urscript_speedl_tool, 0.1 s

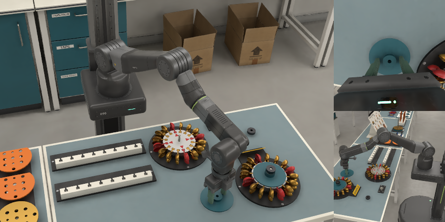R 224 1305 1050, 0 100 0, 77 0 64, 56. Base. Camera 1313, 2 65 76, 100 -3 0

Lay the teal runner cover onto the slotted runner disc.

speedl(in_tool([0.000, 0.000, 0.000, 0.00, 0.00, 0.00]), a=5)
rq_move(219)
set_base([0.000, 0.000, 0.00])
